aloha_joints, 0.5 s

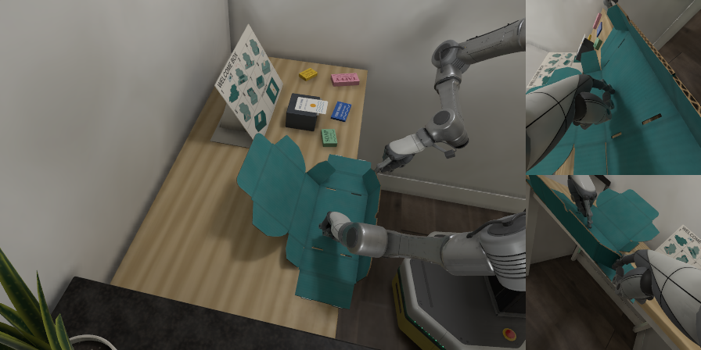R joints 26 44 -81 123 -16 -73 86, 462 -100 810, 17 4 -98, 97 19 17, 0, tips 27 85 102, 31 118 131, 6 44 70, -11 41 63. L joints 71 48 -116 87 52 5 -5, 677 167 796, 39 -2 -92, -3 100 -4, 0, tips 27 -85 102, 32 -118 131, 5 -44 70, -11 -40 63. Torso joints 785. Base. Camera 818 811 1806, 5 -66 -75, -100 -7 0
[1.247, 0.838, -2.020, 1.527, 0.909, 0.090, -0.091, 0.00, 0.027, -0.085, 0.102, 0.032, -0.118, 0.131, 0.005, -0.044, 0.070, -0.011, -0.040, 0.063, 0.461, 0.769, -1.413, 2.153, -0.272, -1.282, 1.493, 0.00, 0.027, 0.085, 0.102, 0.031, 0.118, 0.131, 0.006, 0.044, 0.070, -0.011, 0.041, 0.063, 0.785, 0.000, 0.000, 0.000]

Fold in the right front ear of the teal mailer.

[1.234, 0.826, -2.000, 1.524, 0.897, 0.020, -0.101, 0.00, 0.027, -0.086, 0.103, 0.035, -0.108, 0.135, 0.006, -0.044, 0.070, -0.011, -0.040, 0.063, 0.599, 0.719, -1.388, 2.073, -0.089, -1.089, 1.421, 0.00, 0.027, 0.086, 0.102, 0.031, 0.119, 0.131, 0.006, 0.043, 0.070, -0.011, 0.040, 0.063, 0.783, 0.000, 0.000, 0.000]
